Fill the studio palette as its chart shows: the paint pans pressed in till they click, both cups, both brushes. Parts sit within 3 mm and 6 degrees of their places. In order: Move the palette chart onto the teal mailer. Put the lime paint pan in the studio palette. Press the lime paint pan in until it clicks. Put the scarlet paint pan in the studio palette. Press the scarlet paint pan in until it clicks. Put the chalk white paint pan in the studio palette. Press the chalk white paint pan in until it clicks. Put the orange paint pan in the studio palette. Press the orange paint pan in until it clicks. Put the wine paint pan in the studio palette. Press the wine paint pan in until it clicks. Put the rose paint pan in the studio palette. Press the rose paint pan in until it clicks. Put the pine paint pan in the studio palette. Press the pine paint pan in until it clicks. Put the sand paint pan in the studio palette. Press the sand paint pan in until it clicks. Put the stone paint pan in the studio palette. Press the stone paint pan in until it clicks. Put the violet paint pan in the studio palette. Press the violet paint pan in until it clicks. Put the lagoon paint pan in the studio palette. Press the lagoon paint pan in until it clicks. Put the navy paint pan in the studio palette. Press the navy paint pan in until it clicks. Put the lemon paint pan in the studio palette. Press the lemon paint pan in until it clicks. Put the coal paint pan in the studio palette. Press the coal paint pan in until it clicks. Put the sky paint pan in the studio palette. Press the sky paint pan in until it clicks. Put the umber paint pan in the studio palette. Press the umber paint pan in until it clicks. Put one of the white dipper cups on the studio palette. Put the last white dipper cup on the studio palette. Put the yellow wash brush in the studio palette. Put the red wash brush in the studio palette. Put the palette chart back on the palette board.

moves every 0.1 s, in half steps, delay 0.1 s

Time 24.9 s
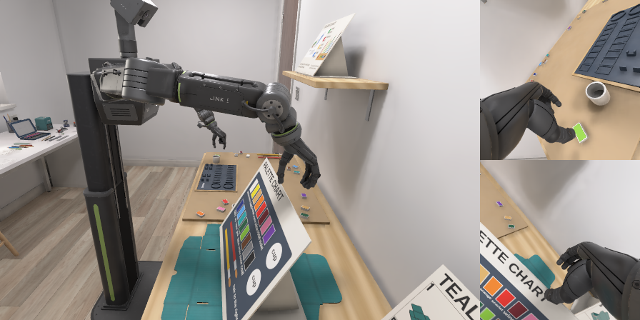C521 R533569396484599501597515520047t513509604i518569605m503569605r489569602l477571591e445515407 L472623618500600500407500538029t513490605i512432605m505463563r492466556l482467550e405525649

hold
hold
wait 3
L494498498
hold
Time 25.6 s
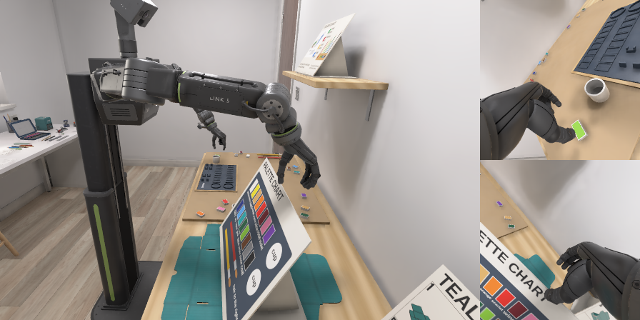C521 R533569396484599501597515520047t513509604i518569605m503569605r489569602l477571591e445515407 L472624619500600500407500538029t513490605i512432605m505463563r492466556l482467550e405526649

hold
hold
hold
L486518507
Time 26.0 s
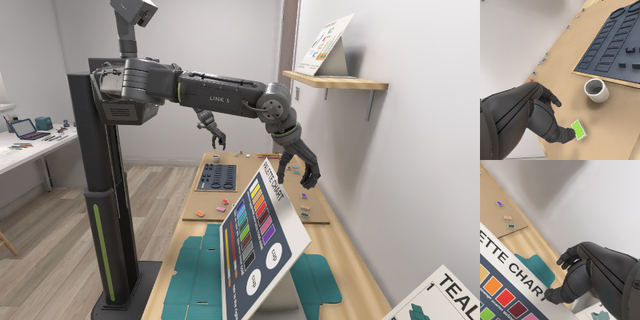C521 R532569396484599501597515520047t513509604i518569605m503569605r489569602l477571591e445515407 L472624619500600500407500538029t513490605i512432605m505463563r492466556l482467550e405525649

L476540514498500499500
L476558514
L483562510
L491552504
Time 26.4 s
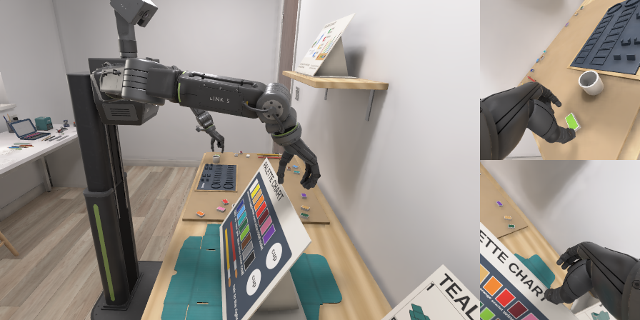C521 R532569396484599501597515520047t513509604i518569605m503569605r489569602l477571591e445515407 L469630621500600499407500538029t513490605i512432605m505463563r492466556l482467550e404528649

L496538501
hold
hold
hold
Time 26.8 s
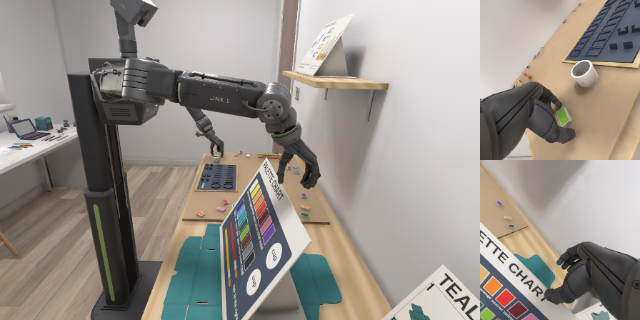C521 R533569396484599501597515520047t513509604i518569605m503569605r489569602l477571591e445516407 L469636621500600499407500538030t513490605i512432605m505463563r492466556l482467550e404535648

L496502499
Li501499500
hold
Lt500497500i501503500
L496498499t500495500i500505500
L496496499
L498496499501500498500i500505500
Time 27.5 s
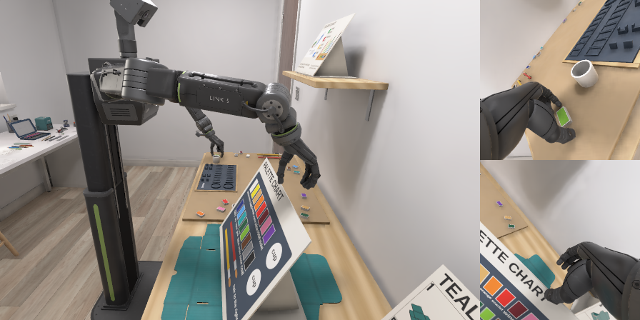C521 R532569396484599501597515520047t513509604i518569605m503569605r489569602l477571591e445516407 L469636621500600499407500538029t513489605i513432605m505463563r492466556l482467550e404535648

Lt500496500i500505500
Lt500496500i500505500
Lt500496500i500505500
Lt500495500i500505500
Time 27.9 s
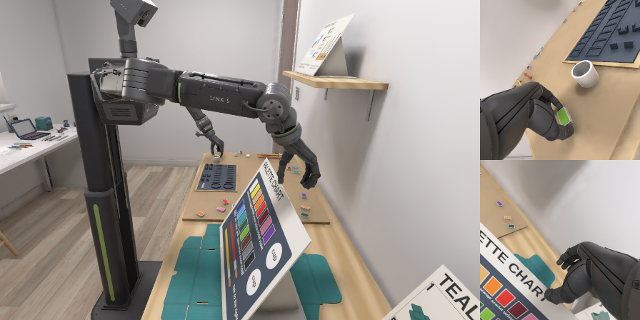C521 R533569396484599501597515520047t513509604i518569605m503569605r489569602l477571591e445516407 L469636621500600500407500538020t513484605i513439605m505463563r492466556l482467550e403535648

Lt500495500i500505500
L496498501t500498499i500502499
Lt500493498i501507498m500500499r500500499l500500499
Lt501488497i502512497m500500497r500500497l500500498
L496496499t501486497i502513497l501500498
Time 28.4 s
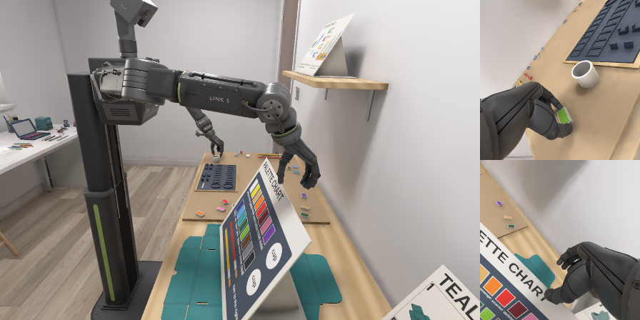C521 R533569396484599501597515520047t513509604i518569605m503569605r489569602l477571591e445516407 L469635621500600500407501538016t513481604i513442605m505463562r492466556l482467550e403535648

L496486499m500500497l501500498
L496472493500498500500i501513497m500500497r500500498l501500498
L499448465500492500500r500500498
L503426428500486500500m500500497r500500498l500500498
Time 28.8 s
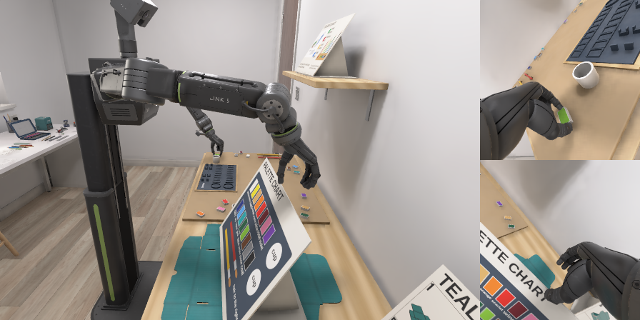C521 R533569396484599501597515520047t513509604i518569605m503569605r489569602l477571591e445516407 L469634621500600500407501537014t513480604i513443605m505463558r492467553l482467548e403533649

L508426386500478500500
L510438356500476500500i502513496m500500497r500500498l500500498
L511460337498474499500
L511476329500476500500
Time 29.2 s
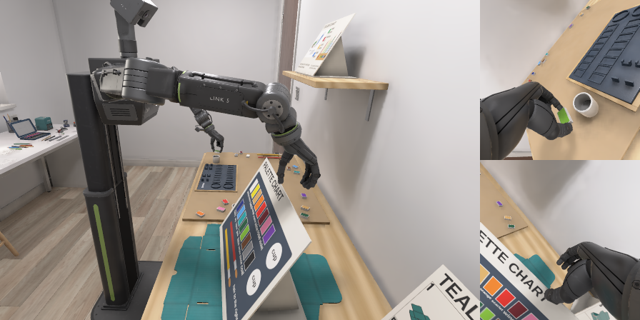C521 R533569396484599501597515520047t513509604i518569605m503569605r489569602l477571591e445515407 L471624606500600500404500528014t513480604i512443605m505463555r492467550l482467546e404531649

L512490325498476499500m500499498r500499498l500499498
L514500326500476500500
L514512332500476500500
L513524344500476500500
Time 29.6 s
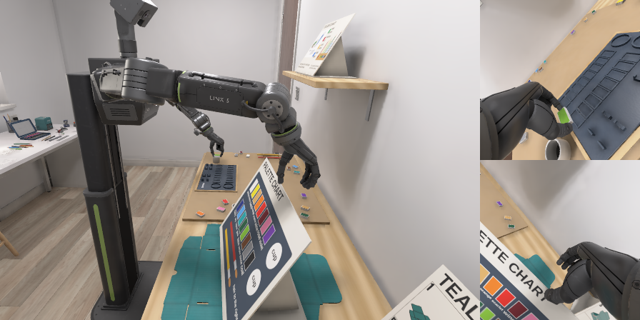C521 R532569396484599501597515520047t513509604i518569605m503569605r489569602l477571591e445515407 L473622580500600500401500515015t513481604i513443605m505462553r492466548l482466543e403559641

L509536372500482500500r500499499l500499500
L507544405500486500500
L503540443
L499530473
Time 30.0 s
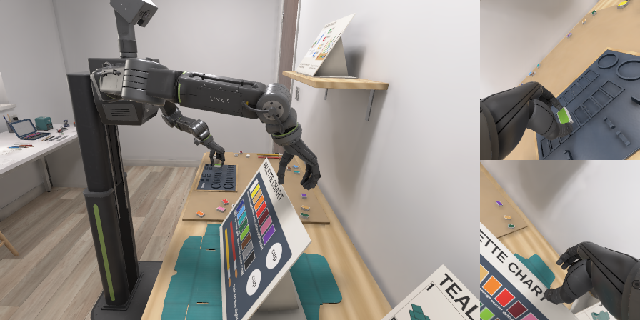C521 R533569396484599501597515520047t513509604i518569605m503569605r489569602l477571591e445515407 L475627558500600500400500504015t513481604i513443605m505462552r492465547l482465543e406583621

Lr499499500
hold
hold
hold
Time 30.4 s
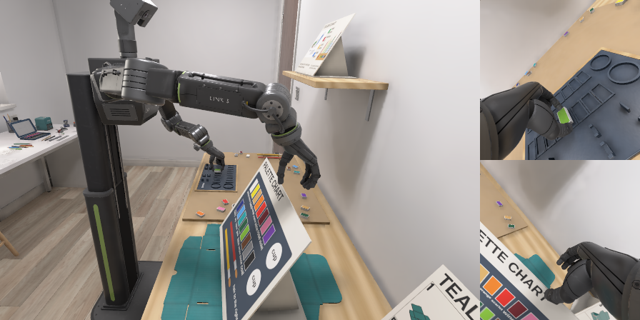C521 R532569396484599501597515520047t513509604i518569605m503569605r489569602l477571591e445515407 L475630554500600500400500502015t513481604i513443605m505462552r491464547l482465543e406586617

hold
hold
L499500504
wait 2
L499500504
hold
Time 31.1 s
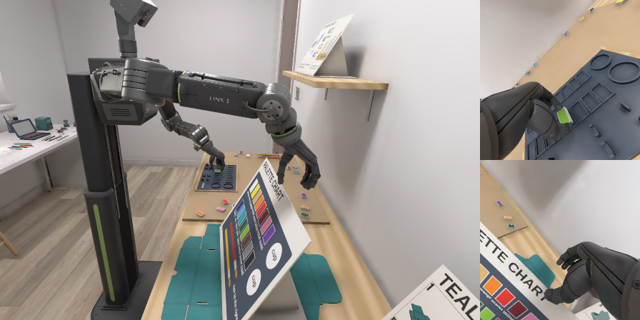C521 R533569396484599501597515520047t513509604i518569605m503569605r489569602l477571591e445515407 L475631555500600500400500502015t513481604i513443605m505462552r491464547l482465543e406586617

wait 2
L499506504499498498500
L499512504
L499518504
L499518504501498498500
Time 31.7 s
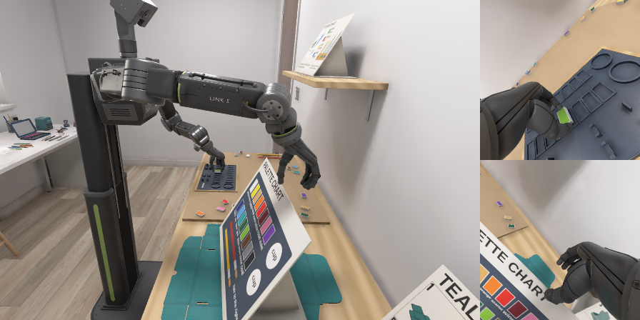C521 R533569396484599501597515520047t513509604i518569605m503569605r489569602l477571591e445515407 L475631555501600500400501502015t513481604i513443605m505462552r491464547l482465543e406586617

L503514503
L506508502
hold
hold
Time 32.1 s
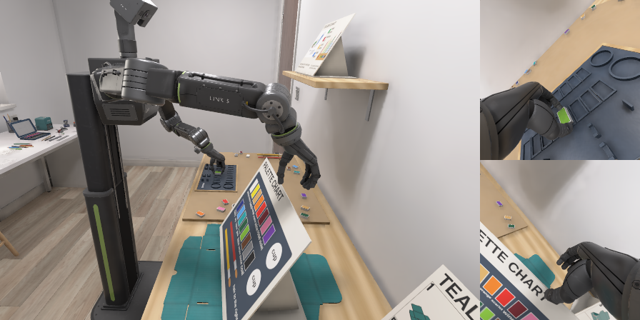C521 R532569396484599501597515520047t513509604i518569605m503569605r489569602l477571591e445515407 L476634555501600500400501501015t513481604i513444605m505462552r491464547l482465543e405586616

hold
hold
L499500502t501492499i501505499
L495500503t500499500i500499500
Lt500501500
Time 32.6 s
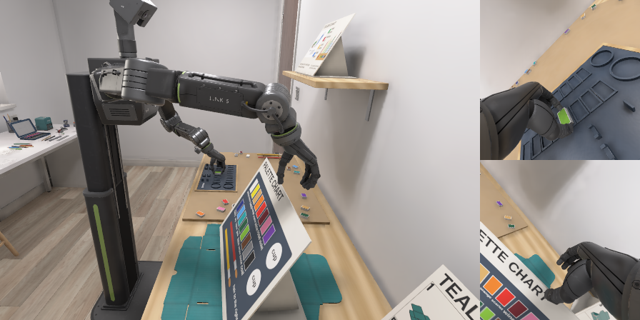C521 R532569396484599501597515520047t513509604i518569605m503569605r489569602l477571591e446516407 L476634555501600500400501501016t513482605i513444605m505462552r491464547l482465543e405586616

Lt500501500i500498500
Lt500502500i500498500
Lt500503500i500497500
Lt500507500i500493500m500501504r500500501l500501502
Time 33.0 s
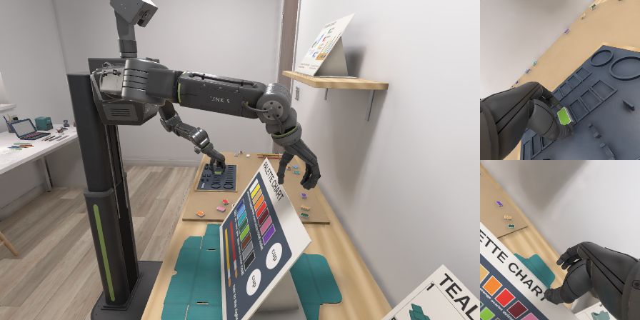C521 R533569396484599501597515520047t513509604i518569605m503569605r489569602l477571591e445516407 L476634555501600500400501501020t513484605i513441605m505462552r491464547l482465543e405586616

L499496502499500502500t500505499i500493500m500500505r500502505l500501503
L499484502498500508500t500502500m500500505r500501504l501502504e517492505
L498472501498500514500m500500505l500501502
L487470503501500521500m500500504r500500502l501501503
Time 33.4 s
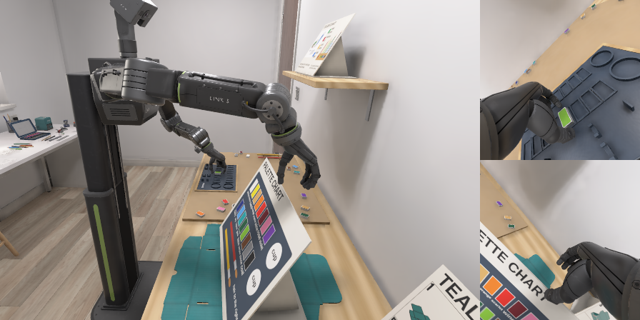C521 R532569396484599501597515520047t513509604i518569605m503569605r489569602l477571591e445515407 L475633555499600499400499501028t513489604i513434605m505463558r491466551l482467547e406586616

L473476501502500523500m500501504
L463482490500504525500r500500502e550472524
L460492495500502525500r500500502l500500502e599428556
L468516504501500519500e603422557
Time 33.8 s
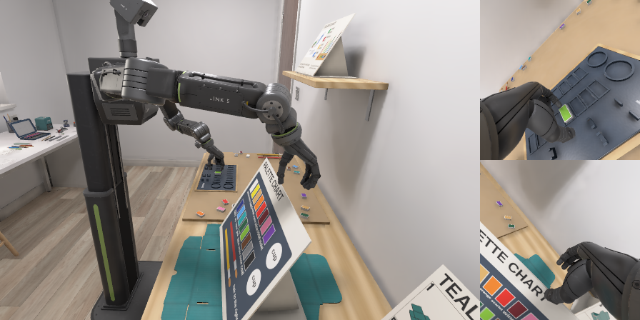C521 R532569396484599501597515520047t513509604i518569605m503569605r489569602l477571591e445515407 L471629554487599500401487502027t513489605i513434605m505464562r491466553l482467549e409584617

L481536516e569444537
L490536516r500500501e531474517
L491524510
L489514510i499497502
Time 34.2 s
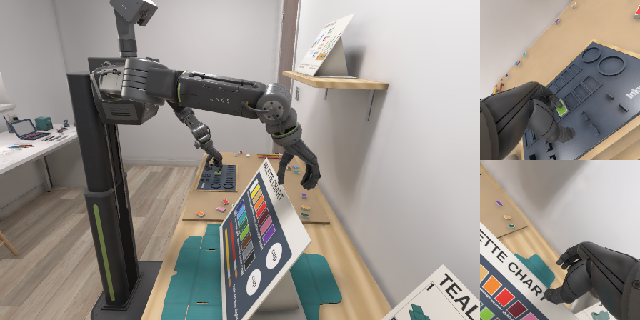C521 R532569396484599501597515520047t513509604i518569605m503569605r489569602l477571591e445515407 L469631554483599500401483501026t513489605i514436604m505464562r491466555l482467550e422575624

L491504510i498497502
L494504509
hold
hold
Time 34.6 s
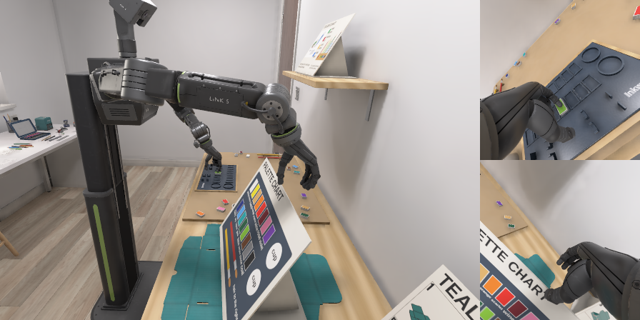C521 R532569396484599501597515520047t513509604i518569605m503569605r489569602l477571591e445515407 L469630555482598500402482502027t513489605i514434606m505464562r491466555l482467550e422574625

Li497498500
hold
hold
L496508507i497499500
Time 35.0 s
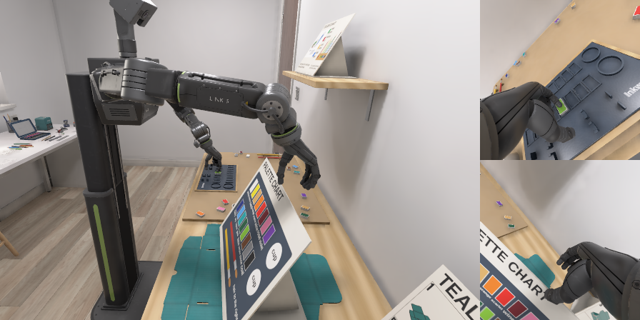C521 R532569396484599501597515520047t513509604i518569605m503569605r489569602l477571591e445515407 L469630555482598500402482502027t513489605i513433606m505464562r491466555l482467550e422574625

hold
hold
Li498498500
hold
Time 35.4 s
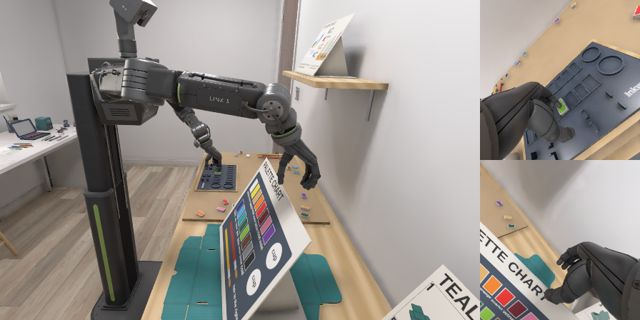C521 R532569396484599501597515520047t513509604i518569605m503569605r489569602l477571591e445515407 L469630555482598500402482501027t513489605i512434605m505464562r491466555l482467550e422574625

hold
L497496505
L497488505i499498500
L498486506
L499490502i501500500
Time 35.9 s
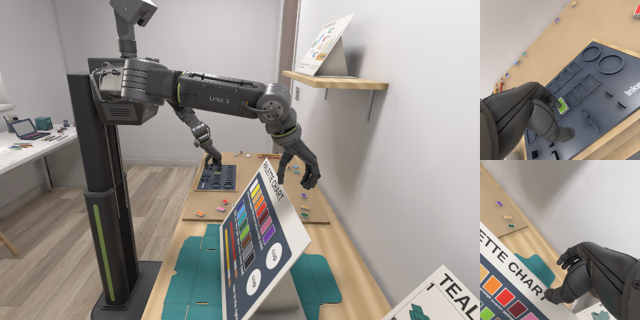C521 R533569396484599501597515520047t513509604i518569605m503569605r489569602l477571591e445515407 L468630555481598500402481501028t513489605i511432605m505464562r491466555l482467550e423574625

hold
L498502499i502501500
L498514501i501501500
L498528501
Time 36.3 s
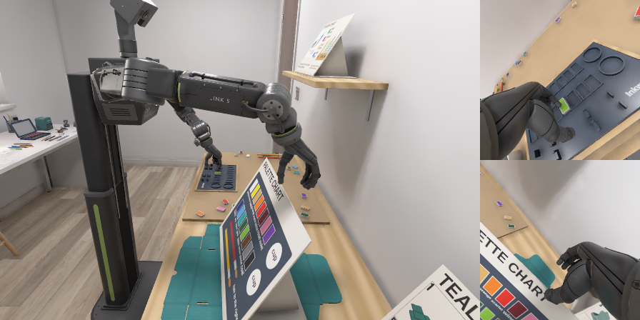C521 R533569396484599501597515520047t513509604i518569605m503569605r489569602l477571591e445515407 L468628555481598500402481501028t513489605i512432605m505464562r491466555l482467550e423574625

L498532501
L497530503
L495528503
hold
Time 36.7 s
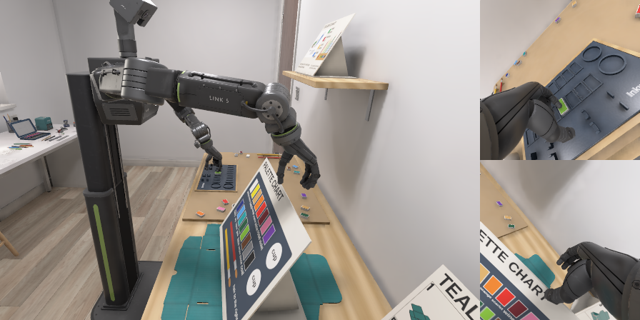C521 R532569396484599501597515520047t513509604i518569605m503569605r489569602l477571591e445515407 L469631555482598500402482501026t513489605i512436605m505464562r491466555l482467550e422574625

L493514504i501496502
L491504504i501495502
L491502504i501494502
Li501494501
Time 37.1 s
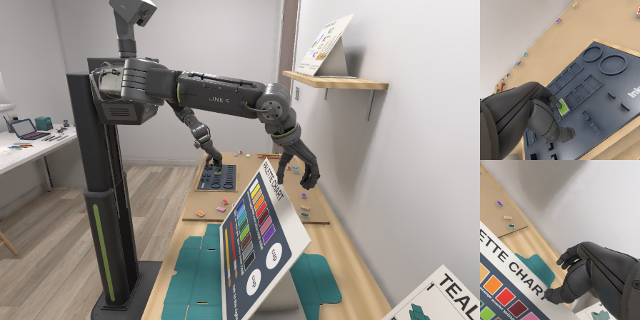C521 R532569396484599501597515520047t513509604i518569605m503569605r489569602l477571591e446516407 L469631555483599500401483501026t513489605i513436605m505464562r491466555l482467550e422575625

Li501494501
hold
hold
Li500495500
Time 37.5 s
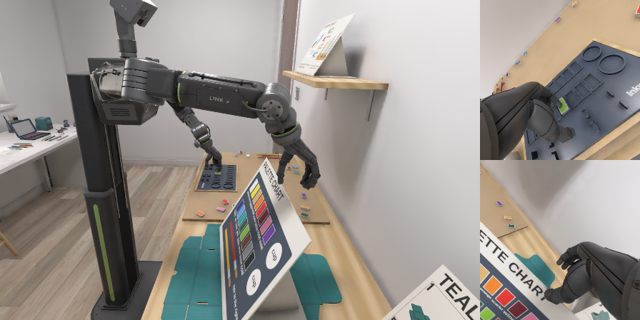C521 R532569396484599501597515520047t513509604i518569605m503569605r489569602l477571591e445515407 L469630555482598500402482501027t513488605i513434606m505464562r491466555l482467550e422574625

L498504501t499502500i500493500
L498490501t500502500
L499474496499504502500t500501500i500492500e517488505
L510466463499526498500e536492489
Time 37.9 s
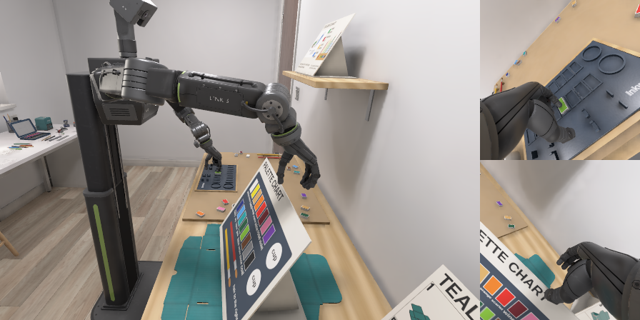C521 R532569396484599501597515520047t513509604i518569605m503569605r489569602l477571591e446515407 L468630555481598500402481501029t513490605i513432606m505464562r491466555l482467550e422574625

L521464421498550491500i500502500e554502467
L530474380497568489500i500505500e570518438
L538482351495576486500e581524414
L544488338495576486500
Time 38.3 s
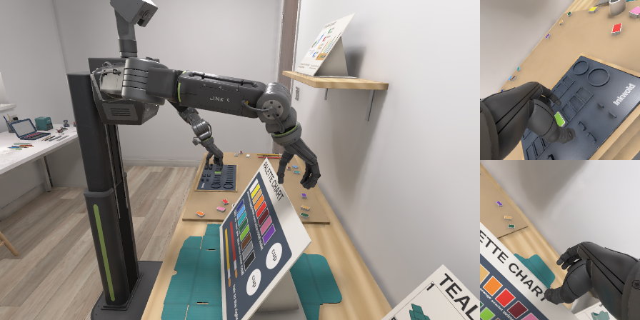C521 R532569396484599501597515520047t513509604i518569605m503569605r489569602l477571591e445515407 L471625546484599503403484520031t513490605i513429606m505464562r491466555l482467550e429575621

L545492332493574488500
L546496330491574487500
L545498332490572489500
L544500338489572489500
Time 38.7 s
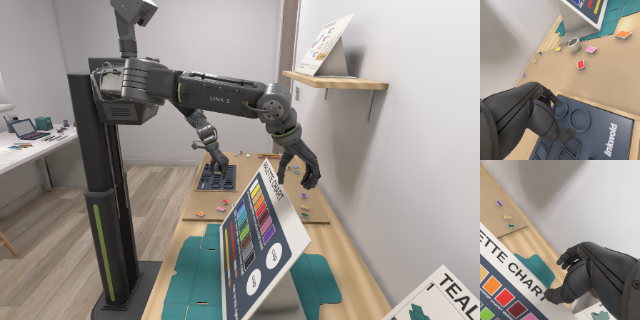C521 R533569396484599501597515520047t513509604i518569605m503569605r489569602l477571591e445515407 L479624520492600506419490557030t513490605i513431606m505464562r491466555l482467550e442578605

L542502350488568491500e571476389
L535508371488560493500
L529510398489546493500
L518508434493530496500
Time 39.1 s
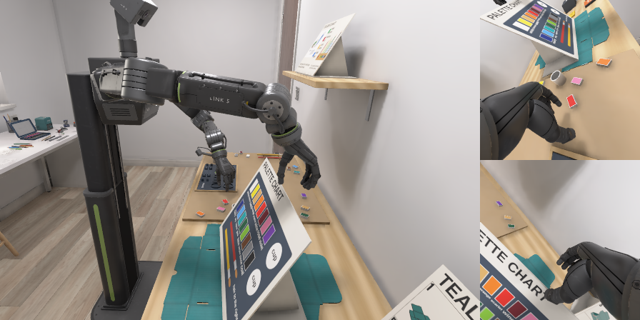C521 R533569396484599501597515520047t513509604i518569605m503569605r489569602l477571591e445515407 L485625496498600503445497584029t513490605i513431606m505464562r491466555l482467550e453576587

L509504467
hold
hold
hold
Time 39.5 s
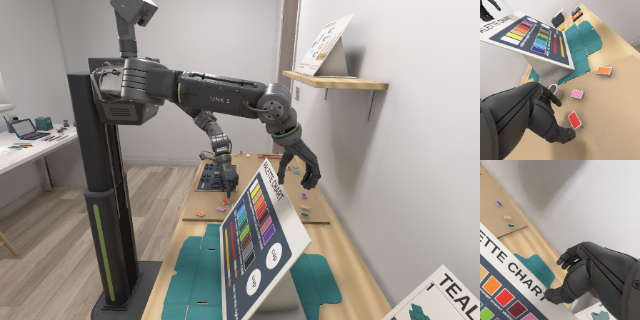C521 R533569396484599501597515520047t513509604i518569605m503569605r489569602l477571591e445515407 L488626487500600500457500590029t513490605i513431606m505464562r491466555l482467550e456574580

hold
L496528501t500498500i500502500
L495552503498498499500t500496500i500504500
L495558505i500505500
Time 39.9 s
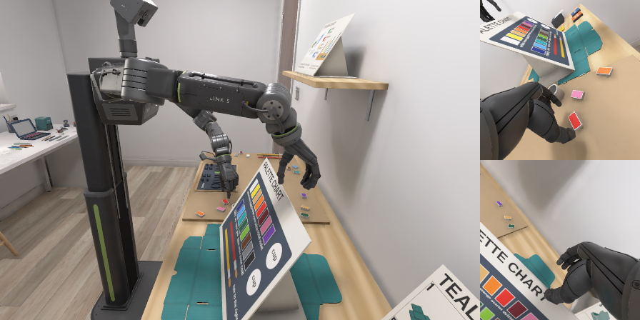C521 R533569396484599501597515520047t513509604i518569605m503569605r489569602l477571591e445515407 L488627487500600500457500590029t513490605i513431606m505464562r491466555l482467550e456574580

L495544505t500496500i500505500
L497526503t500496500i500506500
Lt500496500i500506500
Lt500496500i500507500
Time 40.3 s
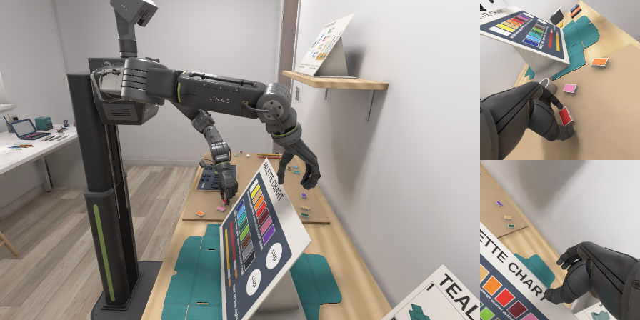C521 R533569396484599501597515520047t513509604i518569605m503569605r489569602l477571591e445515407 L488635487500600499456501590021t513485605i513438606m505464562r491466555l482467550e454577578

Lt500495500i500507500
Lt500495500i500503500
Lt500495499i501506498l501500499
L497496503t500490498i501511497m500500498r500500498l501500498
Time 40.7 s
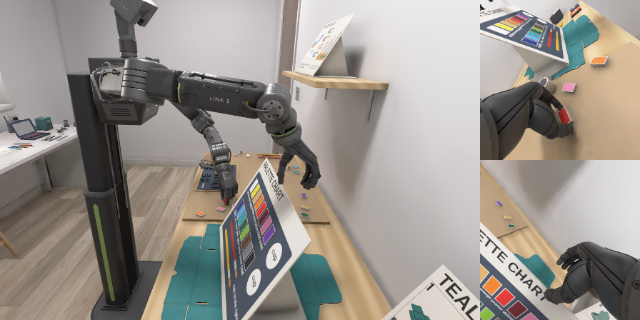C521 R533569396484599501597515520047t513509604i518569605m503569605r489569602l477571591e445515407 L488636487500600499456501590016t513482605i513442606m505464562r491466555l482467550e454577578

L498488501t501486496i502516495m500500497
L498474508500496500500i502514496r500500498l501500498
L500464539500474500500t501485496i502515495m500500497r500500498l501500498
L501456581500450500500i502515496m500500497r500500498
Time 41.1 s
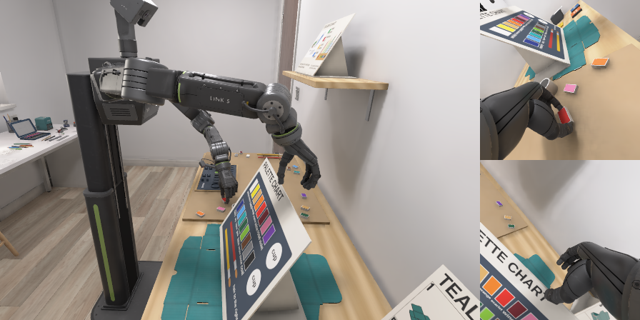C521 R533569396484599501597515520047t513509604i518569605m503569605r489569602l477571591e445515407 L488634488500600499455501589015t513481604i513444605m505464560r491466553l483467548e454577579

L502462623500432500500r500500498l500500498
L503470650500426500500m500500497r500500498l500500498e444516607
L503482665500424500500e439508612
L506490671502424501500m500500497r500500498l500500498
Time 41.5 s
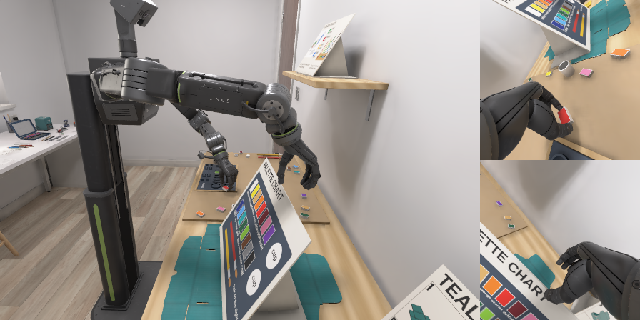C521 R533569396484599501597515520047t513509604i518569605m503569605r489569602l477571591e445515407 L488628506500600499428501569014t513481604i512444606m506464556r492466551l482467546e448579592

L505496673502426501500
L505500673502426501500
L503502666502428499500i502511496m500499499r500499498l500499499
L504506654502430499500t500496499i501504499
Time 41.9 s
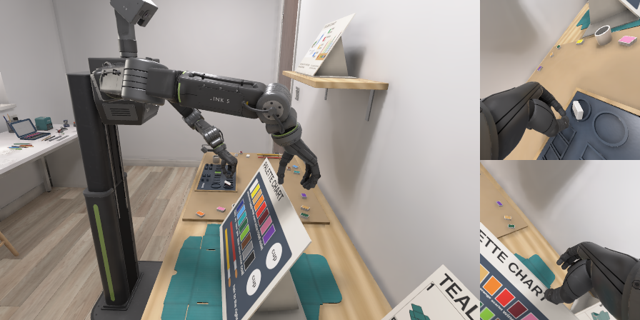C521 R533569396484599501597515520047t513509604i518569605m503569605r489569602l477571591e445515407 L490627532500600499407500536000t514468601i514457602m506464554r492466549l482467544e437579608

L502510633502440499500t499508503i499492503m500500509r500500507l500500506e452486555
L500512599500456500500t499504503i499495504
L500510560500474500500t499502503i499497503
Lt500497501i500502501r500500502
